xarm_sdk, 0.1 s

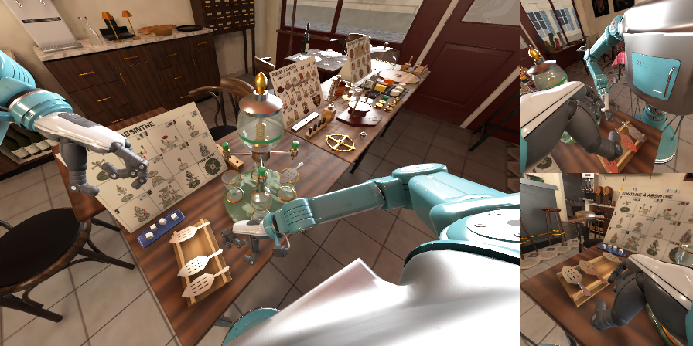R 319 -46 54, -25 52 -82, 86 50 5, 26, tips 17 18 106, 16 75 108, 6 43 74. L 420 105 328, -46 13 -88, 26 97 1, 34, tips 15 -13 111, 16 -81 111, 6 -43 74. Base. Camera 149 -36 573, 60 -30 -74, -45 -89 0
right.set_servo_cartesian([319.3, -46.1, 54.5, 176.7, -34.9, 121.9])
right.set_gripper_position(233)
right.move_thumb(16.5, 17.9, 106.5)
right.move_index(16.2, 75.2, 107.8)
right.move_middle(6.4, 43.4, 74.0)
left.set_servo_cartesian([420.3, 105.2, 327.5, 179.6, -28.5, 165.4])
left.set_gripper_position(302)
left.move_thumb(15.3, -13.1, 110.7)
left.move_index(15.7, -80.9, 111.5)
left.move_middle(6.2, -43.4, 74.2)
base.move(0.0, 0.0, 0.0)

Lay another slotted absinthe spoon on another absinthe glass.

right.set_servo_cartesian([355.6, -6.3, 51.2, 177.0, -33.5, 114.9])
right.set_gripper_position(235)
right.move_thumb(16.4, 17.8, 106.4)
right.move_index(16.1, 75.1, 107.7)
right.move_middle(6.4, 43.6, 73.7)
left.set_servo_cartesian([420.2, 105.2, 327.5, 179.6, -28.5, 165.3])
left.move_thumb(15.2, -13.1, 110.7)
left.move_index(15.6, -80.9, 111.5)
left.move_middle(6.2, -43.4, 74.3)
base.move(0.3, -0.1, 0.0)
